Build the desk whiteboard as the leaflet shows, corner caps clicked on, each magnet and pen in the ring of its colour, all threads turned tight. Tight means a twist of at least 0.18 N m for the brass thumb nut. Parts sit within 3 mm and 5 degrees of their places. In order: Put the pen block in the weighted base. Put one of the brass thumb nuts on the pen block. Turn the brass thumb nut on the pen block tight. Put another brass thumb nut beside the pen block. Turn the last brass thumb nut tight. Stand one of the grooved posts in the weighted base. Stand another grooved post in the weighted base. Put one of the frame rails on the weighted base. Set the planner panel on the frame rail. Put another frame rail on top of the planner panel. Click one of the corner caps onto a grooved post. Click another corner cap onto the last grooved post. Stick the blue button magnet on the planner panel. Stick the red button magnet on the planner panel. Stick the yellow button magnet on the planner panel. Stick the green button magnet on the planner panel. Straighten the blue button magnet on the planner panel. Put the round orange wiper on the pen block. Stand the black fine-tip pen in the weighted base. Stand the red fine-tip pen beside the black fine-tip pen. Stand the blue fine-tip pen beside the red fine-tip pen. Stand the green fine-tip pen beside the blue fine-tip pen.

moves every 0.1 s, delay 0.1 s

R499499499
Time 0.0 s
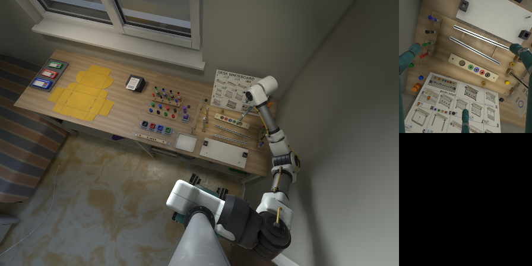C569 R578740376500600500410500543175t500404700i583548700m417548700e599701293

Rt500512505i495498503m505497503
Rt500556515i474488510m524486510
Rt500602510i443472515m552469515
Rt500631485i432467511m565462511
Rt500615462i440470503m558465503
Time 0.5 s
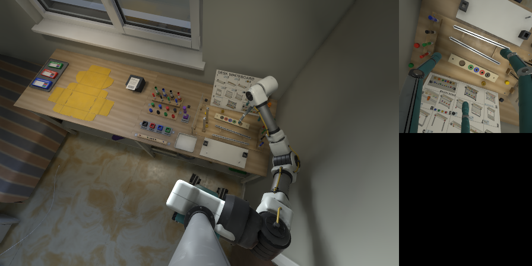C569 R578740376500600500410500543106t500460715i558536710m440534710e600701293

Rt500567466i466483498m534480499
Rt500524484i484492498
Rt500510491i496498499m504498499
Rt500506495i496498499m505498499
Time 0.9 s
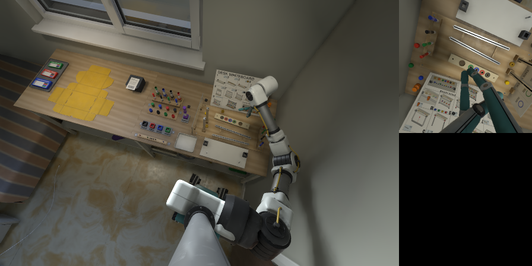C569 R578740376500600500410500543046t500573678i502508713m494501714e600701293

Ri495497499 B501503501
Ri496498499m504499499 B503512503
Ri496497499 B506524507
B508536510
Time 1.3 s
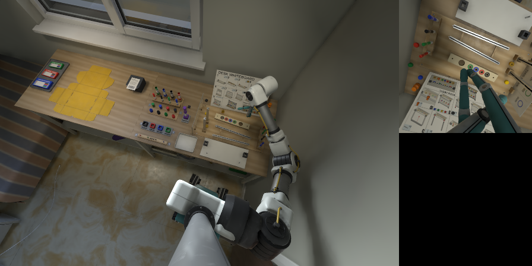C568 R577740377499600500410499543048t500579673i499508713m498497713e597701295

Rm501502500 B511547514
B513555516
B514561518
B515564519
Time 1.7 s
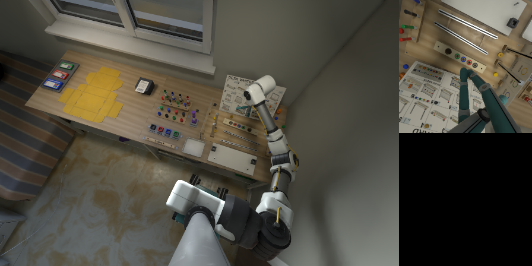C568 R574740378500600500410500543048t500579673i498508713m499497712e594700297

B516566520
R501499498 B516565519
B514562519
B513557517
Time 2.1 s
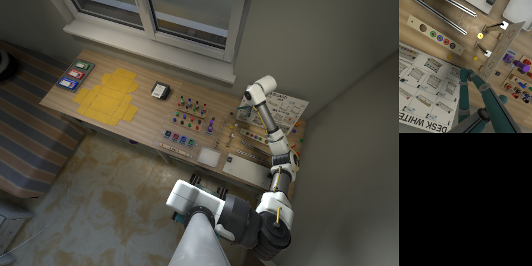C569 R576740377500600500410500543048t500579673i498508713m499497712e598700294

B512551515
B510542512
B507531510
B505519506
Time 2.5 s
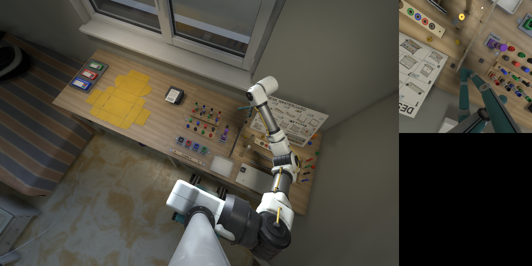C569 R579740375500600500410500543048t500579673i498508713m499497712e602701292

hold
hold
hold
hold
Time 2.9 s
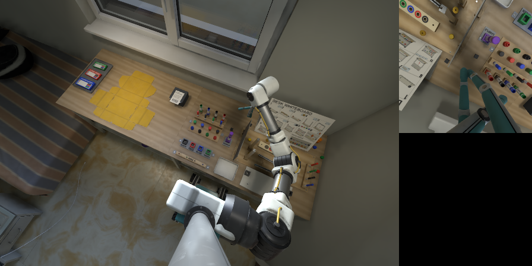C569 R580740375500600500410500543048t500579673i498508713m499497712e603701291

hold
hold
hold
hold
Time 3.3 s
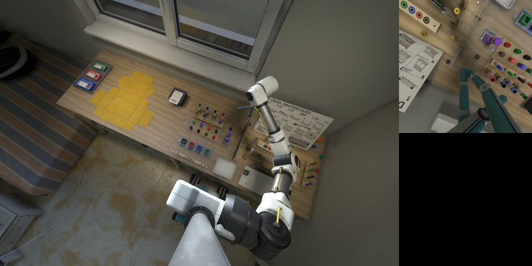C569 R578740376500600500410500543048t500579673i498508713m499497712e599701293

hold
hold
R500499498
R508500494501504499500e511497494
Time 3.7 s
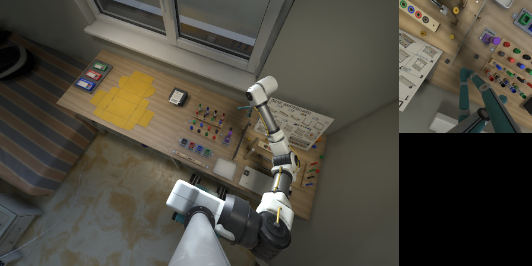C569 R578740376500600500410500543048t500579673i498508713m499497712e600701293

R518501488501508497500e523494486
R534503479502514495500e540487474
R548504472503518493500e552480464
R558505466504520493500e560470455
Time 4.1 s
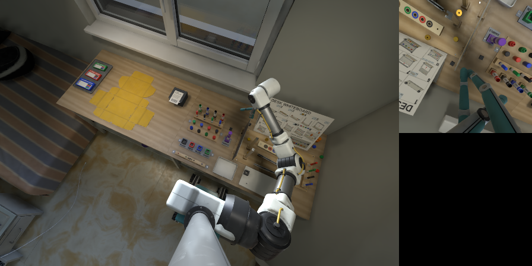C569 R583741373503600501413502550048t500579673i498508713m499497712e606699289

R563506463504519494500e562461450
R565507461504517495500e554464447
R566507461503515496500e542476446
R566507461503513497500e531488446
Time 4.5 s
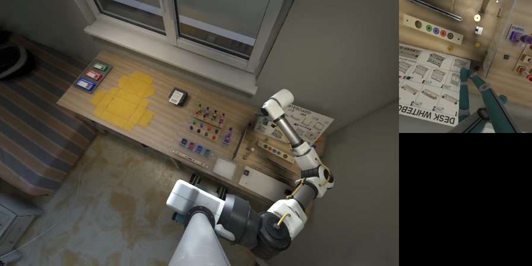C569 R605743362511599504427506568048t500579673i498508713m499497712e626688273

R566507461503512497500e525493447
R566507462504513496500e521493447
R566507462505514495500
R565508462506517494500
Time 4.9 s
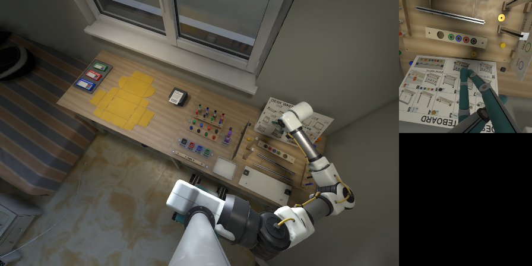C569 R631747347517598506440505580048t500579673i498508713m499497712e636684251

R565509461507520494500
R565509461509525493500
R565509461512530492500
R563510461515534491500
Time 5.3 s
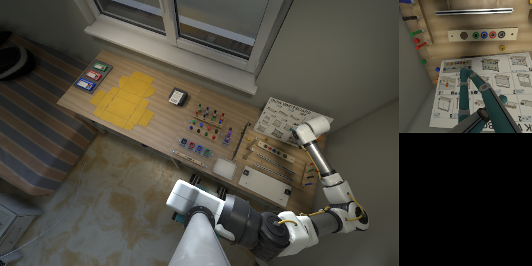C569 R651750336524597509458502591048t500579673i498508713m499497712e639682238

R560509463518535490500
R551507468517531491500
R539505475514525493500
R523503485509515496500
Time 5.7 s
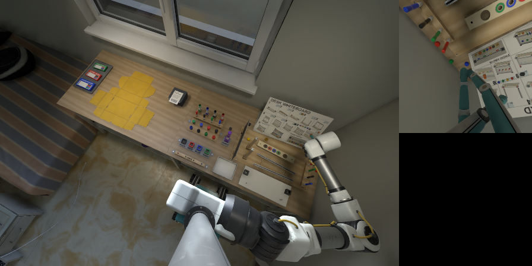C568 R673753324539591514496486599048t500579673i498508713m499497712e640679222

hold
R502499498
hold
hold
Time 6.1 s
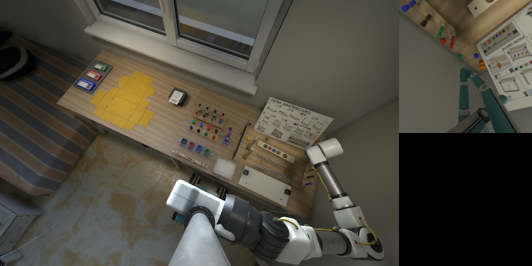C568 R680754321544588516509478597048t500579673i498508713m499497712e639679218

hold
hold
R497498500
R496497499
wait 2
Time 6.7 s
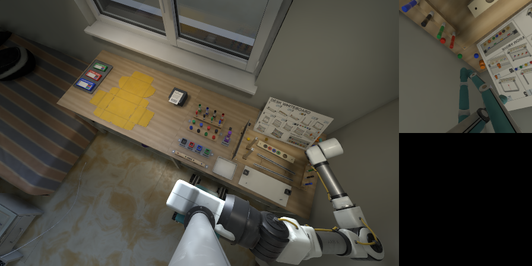C568 R679754321544588516508478597048t500579673i498508713m499497712e639679218

hold
hold
R498501500e499506499
R498506500e498515499
R498515500e497525499
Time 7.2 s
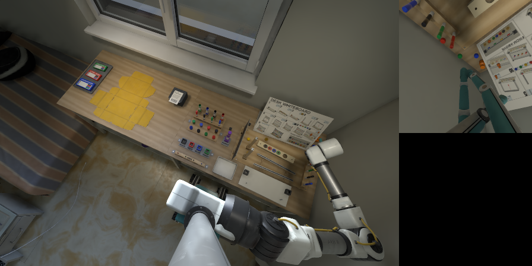C568 R679754320544588516508478597048t500579673i498508713m499497712e639679218

R499522500e496532499
R499528500e496535499
R498529500e496535499
R498526499e497532499
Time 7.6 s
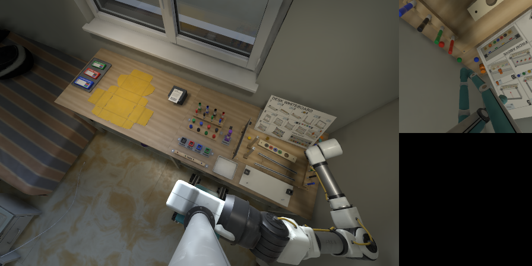C568 R679755320544589516508478597048t500579673i498508713m499497712e638681218

R499523499e498530499
R499523499e498530499
R499523500e498530499
R498523500e499529499
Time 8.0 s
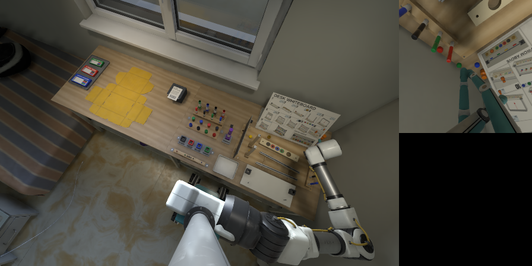C568 R679755320544588516508478597048t500579673i498508713m499497712e637684217

R498524500e499530499
R498525499e498532499
R499525499e498532499
R499522499e498532499
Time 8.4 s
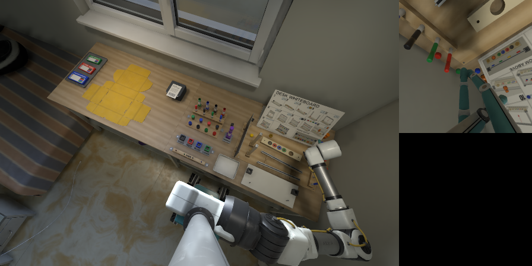C568 R678756319544589516508478597048t500579673i498508713m499497712e636685216

R499518500e499530499
R499510500e499523501
Re499513500
hold
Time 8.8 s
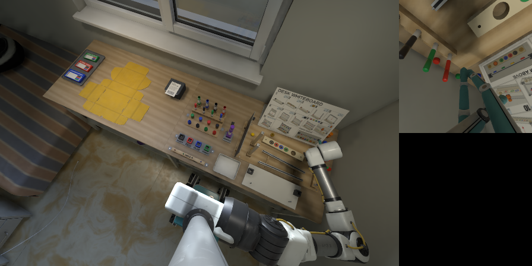C568 R678754317544589516508478597048t500579673i498508713m499497712e635687215

hold
hold
R500500500
R508504504
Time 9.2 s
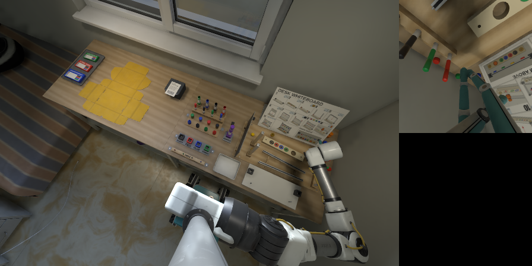C568 R678753317544588516508478597048t500579673i498508713m499497712e635688215

R519509508
R536514512
R551518514
R562518513
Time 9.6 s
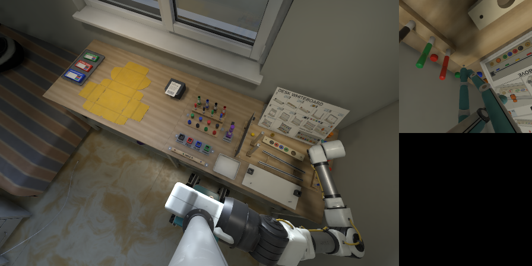C568 R688758321543589516508478597048t500579673i498508713m499497712e634691220

R567518511
R566518509501501499500
R561518508
R547517506
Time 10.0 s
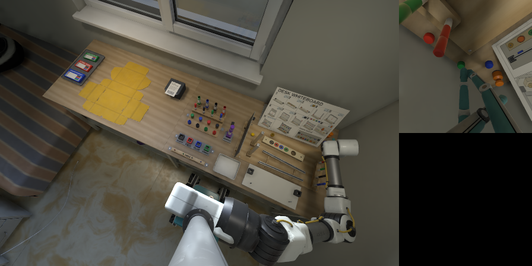C568 R708764324543589516509478597048t500579673i498508713m499497712e633694230

R533515504
R517515502
R507515500
R501512500
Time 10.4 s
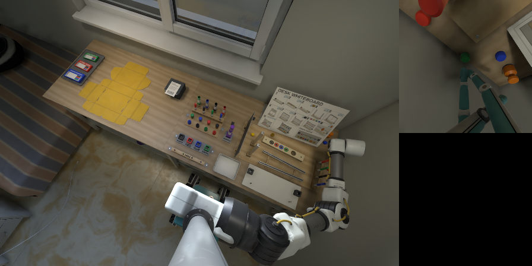C568 R720770325544589516509478597048t500579673i498508713m499497712e631695241

R499508499
R499504499
R498502499
hold
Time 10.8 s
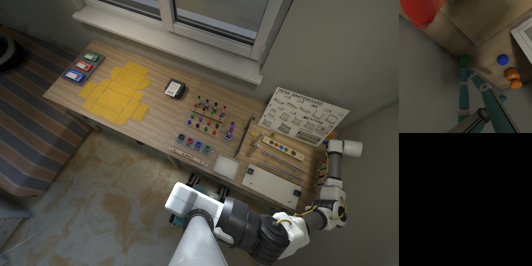C568 R720774325544588516509478597048t500579673i498508713m499497712e630696242

hold
hold
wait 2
R500503498
R501507498
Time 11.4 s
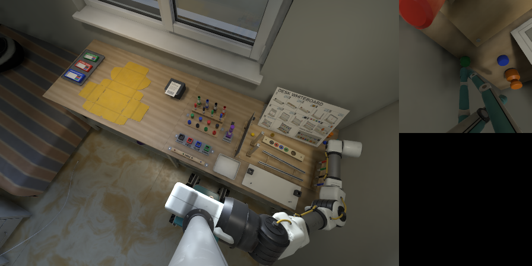C568 R720774325544588516509478597048t500579673i498508713m499497712e630697243

R503510499
R504509501
R503507500
R501505500
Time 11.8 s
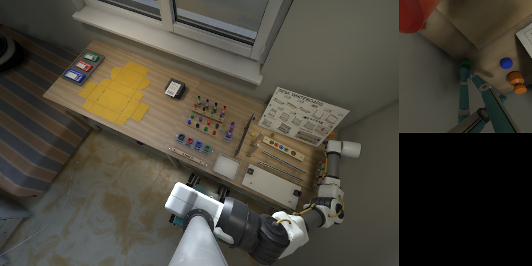C568 R722778325544588516509478597048t500579673i498508713m499497712e629697245

R499504499
R498502500
R495502501i498497500
R492501503i498496500
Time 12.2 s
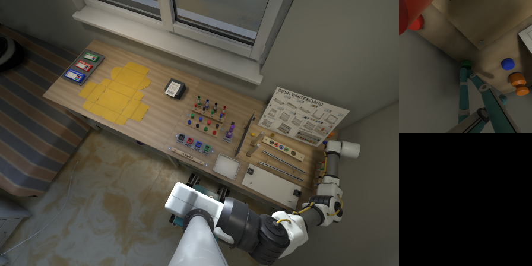C568 R723779326544588516509477597049t500579673i496508713m498496712e629698247

R489501505i499496500m503503500
R487501506i501496500m504504500
R485501507i503497500m505504500
R484501508i504496500
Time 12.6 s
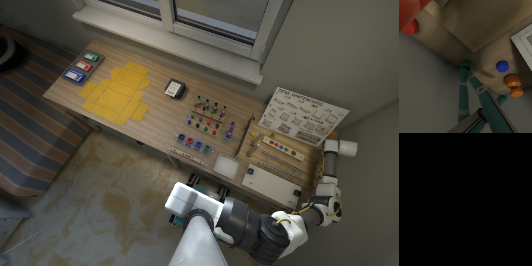C568 R720779328545588516509477597049t500579673i495508713m497497713e629698246

R483501509i503495500m506504499
R483501510i500493499m506505499
R483501510i500492499m506505499
R484501508
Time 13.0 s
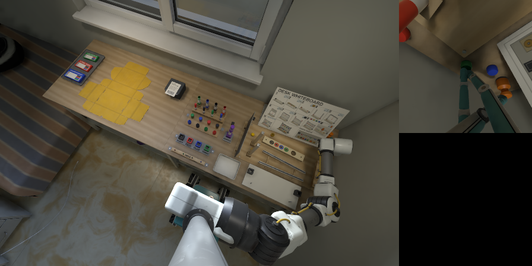C568 R715779331545588516509477597048t500579673i497508713m499497712e628700246

R488500506i500492499m506506500
R493498502i499492499
R496493500i499491499m506507500
R498489499i498495499m505508500
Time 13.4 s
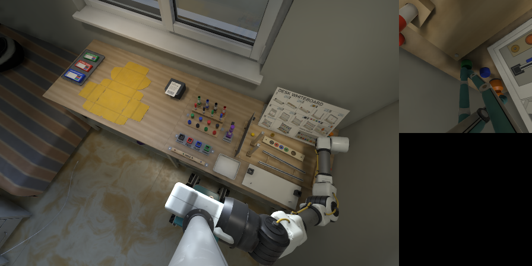C568 R712779333545588516509478597048t500579673i498508713m500497713e628700246

R498489499i497497499m500505500
Ri496498499m499503500
Ri497497499m498502500
Rm499501500
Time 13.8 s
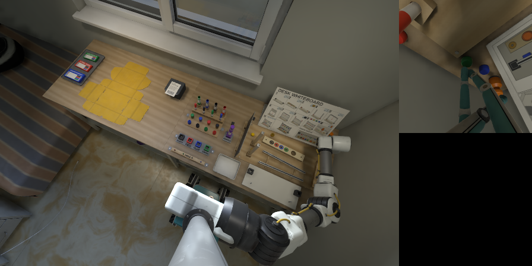C568 R711776333544588516509478597048t500579673i498509713m500497712e628700245

Ri497497499
R498497499500501500500i498497500
R499490499501504501500
R498481498503508503500
R496474492507517507500i498497499e506491496
